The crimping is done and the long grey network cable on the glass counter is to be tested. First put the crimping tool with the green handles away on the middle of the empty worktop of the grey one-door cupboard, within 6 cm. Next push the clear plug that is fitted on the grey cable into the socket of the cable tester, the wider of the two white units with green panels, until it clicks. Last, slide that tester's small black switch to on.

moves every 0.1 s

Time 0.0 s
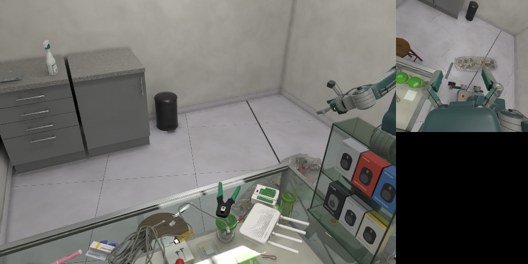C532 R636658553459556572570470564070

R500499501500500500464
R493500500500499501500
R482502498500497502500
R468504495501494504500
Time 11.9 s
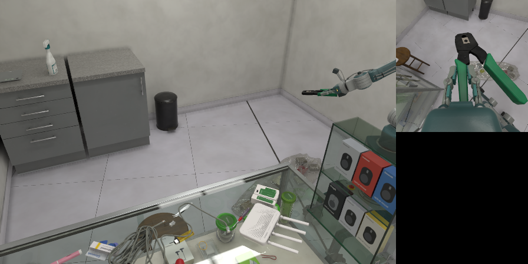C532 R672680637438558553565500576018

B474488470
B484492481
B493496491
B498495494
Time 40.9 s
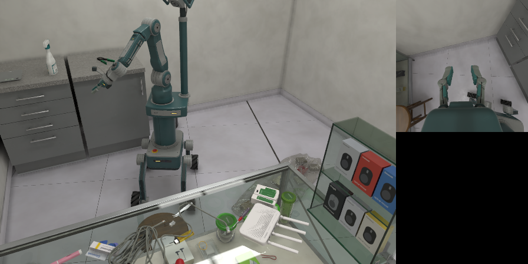C532 R349695669422560484480499598034

B533489554
B536488559
B540488564
B543488569
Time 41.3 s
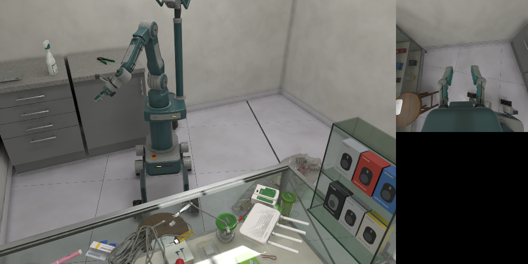C532 R363695639426560470462499593034

B546487574
B548486577
B549486579
B549486580
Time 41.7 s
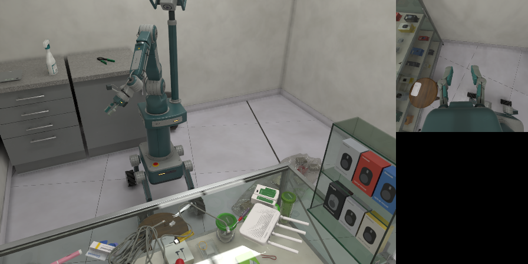C532 R385696608433560456444499583034

B550486581
B551485581
B550485580
B549486579
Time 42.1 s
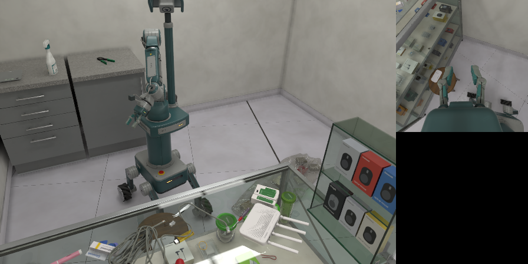C532 R420696578446560441425499567034

B547487576
B545487573
B543487570
B540488565
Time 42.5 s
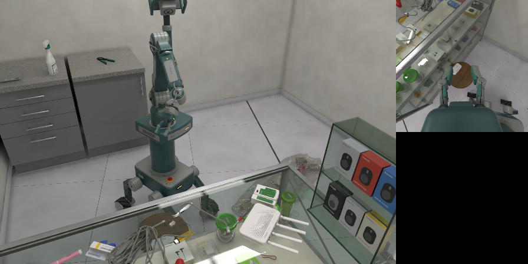C532 R463695557463560429411499545034

B537489560
B533490554
B529490547
B525491540
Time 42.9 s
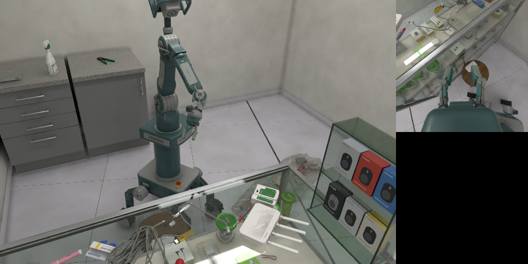C532 R490696550475560424405499531034

B520493533
B516495526
B511496519
B506498511
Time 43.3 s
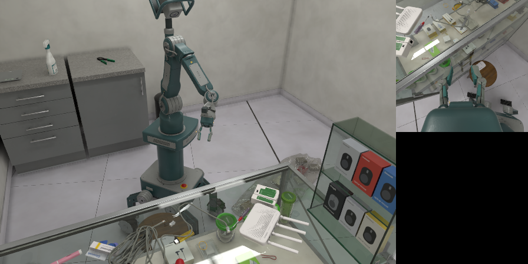C532 R509696547483560422402499521034

B504497504
B509490503
B518480507
B524473509
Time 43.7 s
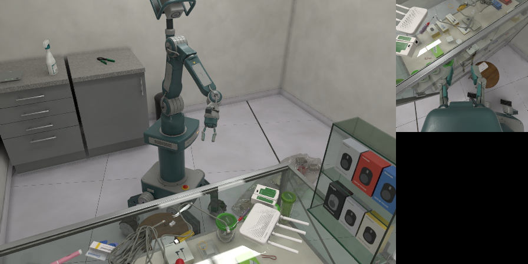C532 R513695544484560421402499519034

B521476508
B512487504
hold
B499502500
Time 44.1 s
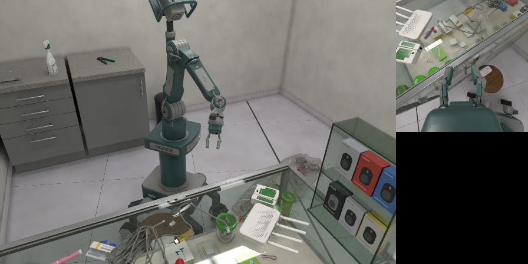C532 R517696533485560422402499518034

B500501501
B502498501
B503496501
B504494501
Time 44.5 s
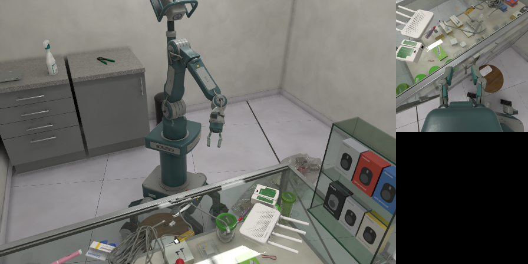C532 R518695535485560421402499518034

B504494502
B505494502
B505495502
B506495502
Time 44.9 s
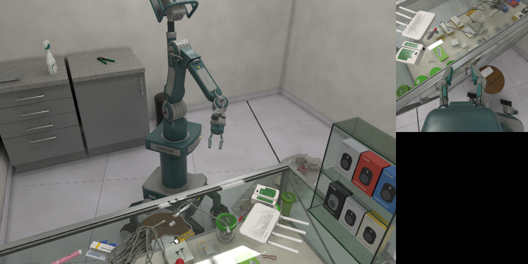C532 R520695531486560421401499517034

B506494502
B506493503
B506492503
B507492502
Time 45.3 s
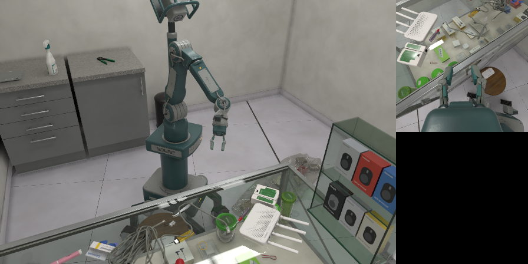C532 R522695528486560421401499516034

B507492502
B507493503
B507493503
B507492503
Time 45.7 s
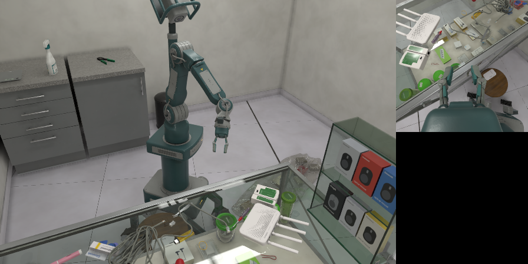C532 R524695524487560421401499516034

B507492503
B507492503
B506493502
B506494502
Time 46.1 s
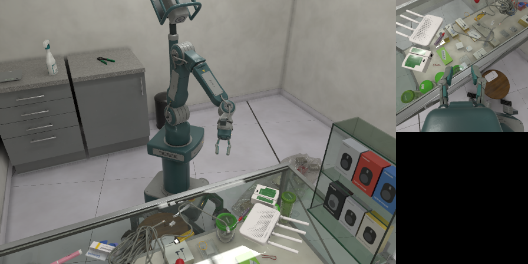C532 R527695520488560421401499515034

B506494503
B505494502
B505494502
B504495502
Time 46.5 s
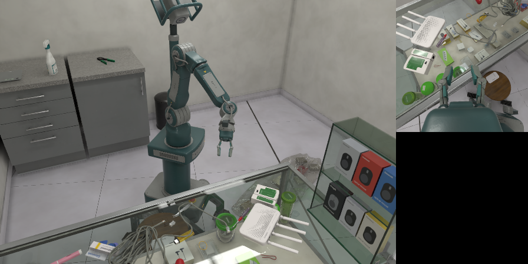C532 R529695518488560421401499514034

B504496501
B503497501
B503497501
hold
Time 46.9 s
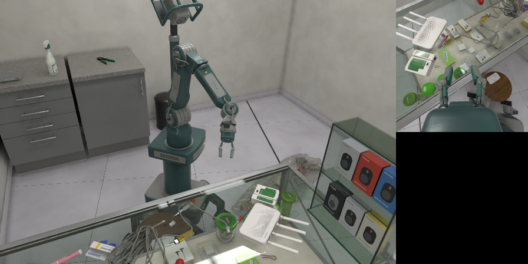C532 R530695516489560421401499514034

B501499501
hold
hold
B500499500
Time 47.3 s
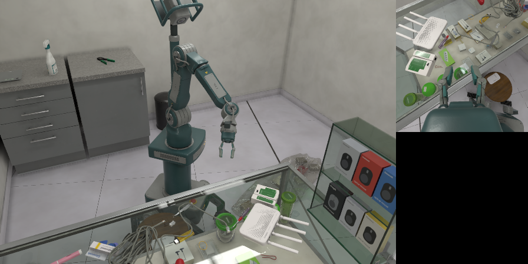C532 R531695515489560421401499514034

hold
B501499500
B502499500
B502498501
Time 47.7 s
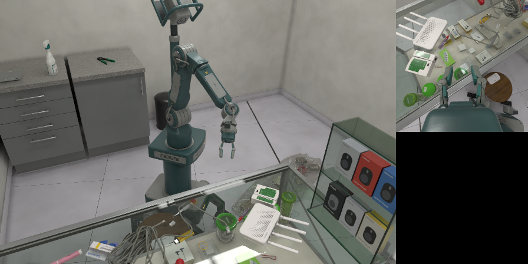C532 R531695515489560421401499514034

B502498501
B502497501
B502497501
B503497501
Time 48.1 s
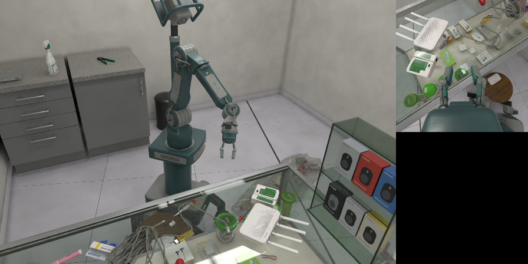C532 R532695514489560421401499513034

B503497501
B503497501
B503497501
B503497501
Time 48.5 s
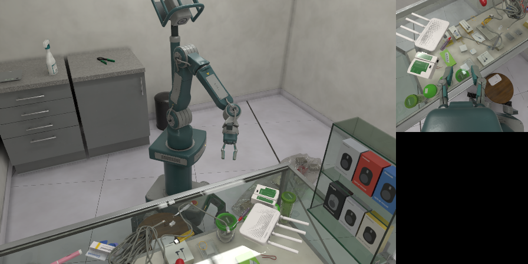C532 R533695512489560421401499513034

B503496501
B503496502
B504496502
B504496501
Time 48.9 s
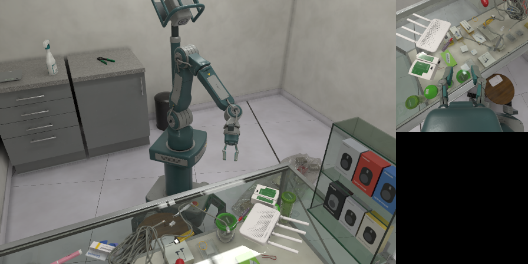C532 R534695511490560421401499512034

B504496501
B503496502
B503496502
B503496501
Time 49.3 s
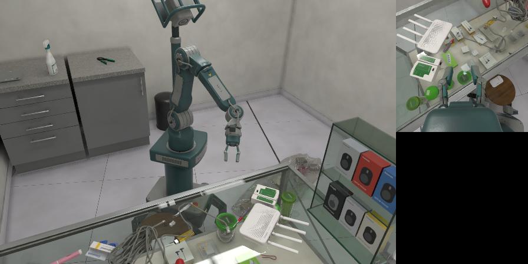C532 R535695509490560421401499512034

B504496501
B503497501
B503497501
B503497501
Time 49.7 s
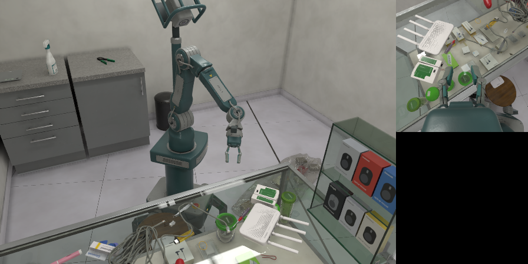C532 R537695507490560421401499512034

B503497501
B502497501
B502497501
B502498501
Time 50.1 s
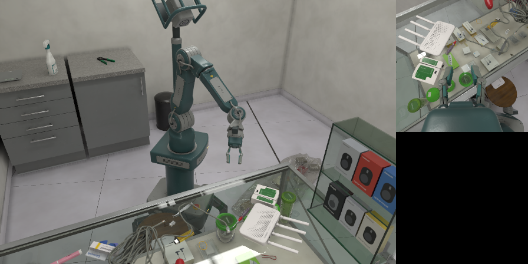C532 R538695505491560421401499511034

B502498501
hold
B501499500
B501499500
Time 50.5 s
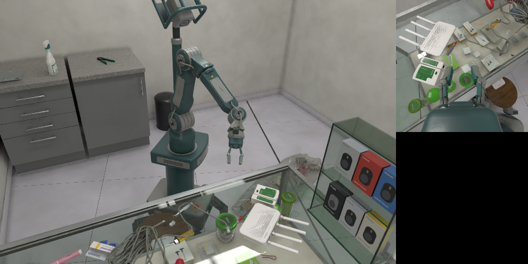C532 R538695505491560421401499511034

hold
hold
hold
R497502492505499500488
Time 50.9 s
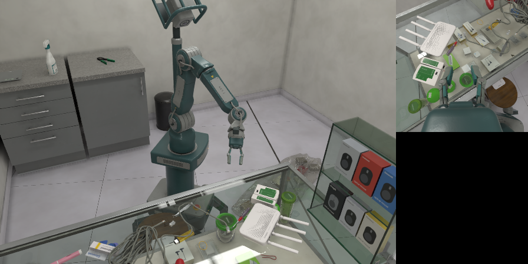C532 R538695504491560421401499511034

R495506482511498500500
R493509474515497500500
R493510471518496500500
R492510470519496500500
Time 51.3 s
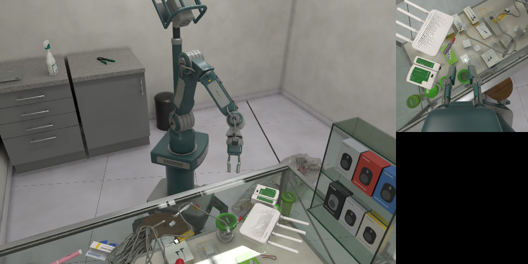C532 R536700494493576435400497507022

R492511470518496500500
R493511470518495499500
R493511469519495499500
R492513469519495500500
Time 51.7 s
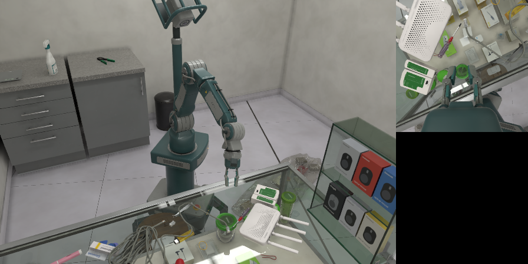C532 R533705480498591460400497499022

R492516468518496500500
R492519467517496500500
R492520467516496500500
R492521469514497500500
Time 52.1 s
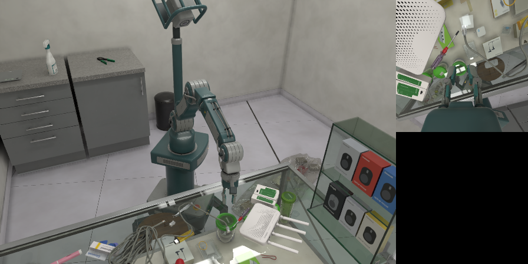C532 R530714465499599486400498492022

R493521472512498500500
R494516479508498500500
R496510486504499499500
R497503494502500499500
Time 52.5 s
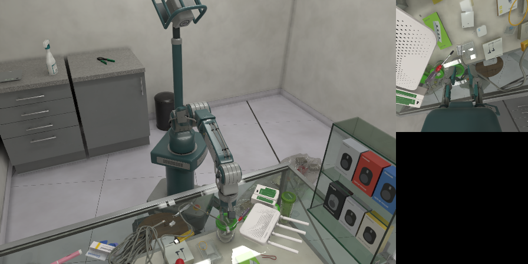C532 R528721455500600500401500490022

hold
R500498501
hold
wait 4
R500497502
